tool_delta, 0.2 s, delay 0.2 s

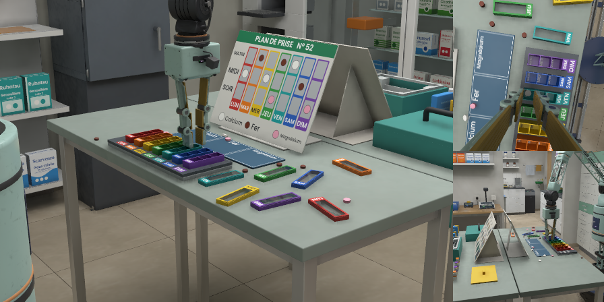R -88 485 1669, 0 100 0, -79 0 -61, 28. Base. Camera 546, 0 30 95, 100 1 0

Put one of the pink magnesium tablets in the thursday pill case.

R480450483500500500503 B500500500
